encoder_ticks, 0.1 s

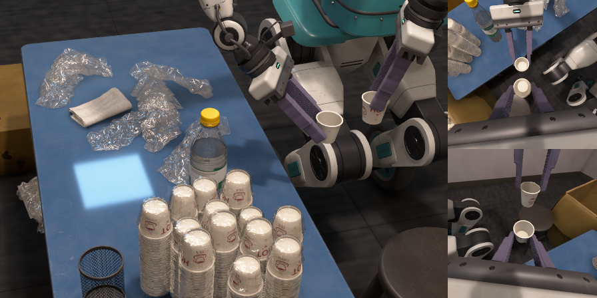R joints -10 117 -49 132 43 19 16, 302 -286 575, 41 60 -68, 82 -57 0, 43. L joints 88 -14 -83 72 -86 84 -35, 356 -208 670, -13 -23 -97, -86 50 0, 46. Torso joints 72. Camera 1278 -889 1387, -73 30 -61, 35 94 4
1938,3378,1486,3546,2532,2267,2232,43,3051,1887,1100,2863,1074,3001,1653,46,72

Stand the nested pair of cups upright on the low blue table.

1814,3334,1696,3551,2498,2178,2309,43,3050,1887,1100,2863,1074,3001,1652,45,72
